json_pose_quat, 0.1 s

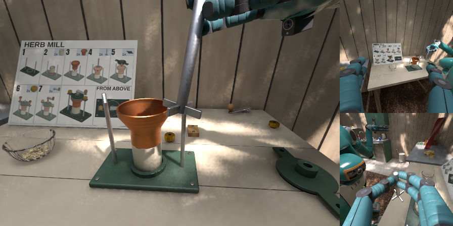R 318 -145 267, 9 96 -26, 100 -9 -1, 3, tips 0 -11 144, 12 11 146, -12 8 145. L 247 440 376, 68 -72 -11, -73 -69 0, 126, tips 0 75 145, 12 -74 147, -12 -74 147. Base. Head -26 23. Camera 191 -41 234, 83 -41 -39, -44 -90 0
{"right": {"position": [0.318, -0.145, 0.267], "rotation": [0.411, -0.589, -0.534, -0.447], "gripper": 0.003, "thumb": [0.000, -0.011, 0.144], "index": [0.012, 0.011, 0.146], "middle": [-0.012, 0.008, 0.145]}, "left": {"position": [0.247, 0.440, 0.376], "rotation": [0.263, 0.682, -0.296, 0.615], "gripper": 0.126, "thumb": [0.000, 0.075, 0.145], "index": [0.012, -0.074, 0.147], "middle": [-0.012, -0.074, 0.147]}, "base": [0.000, 0.000, 0.000], "head": [-0.457, 0.398]}

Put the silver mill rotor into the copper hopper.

{"right": {"position": [0.370, -0.123, 0.276], "rotation": [0.372, -0.631, -0.480, -0.482], "gripper": 0.000, "thumb": [0.000, 0.003, 0.138], "index": [0.012, -0.002, 0.140], "middle": [-0.012, -0.001, 0.142]}, "head": [-0.455, 0.398]}
